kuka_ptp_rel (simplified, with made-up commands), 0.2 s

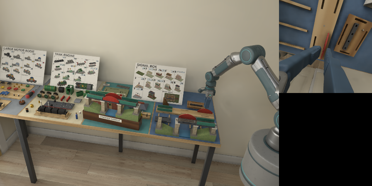R joints -13 51 90 0 40 125, 621 140 80, -2 0 -100, 93 -37 -1, 15. Torso joints 248. Base. Camera -775 1023 1102, 83 -21 -52, -22 -98 5

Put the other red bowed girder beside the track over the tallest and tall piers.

PTP_REL {A1 0.05, A2 0.42, A3 0.03, A4 -0.01, A5 -0.44, A6 -0.05}
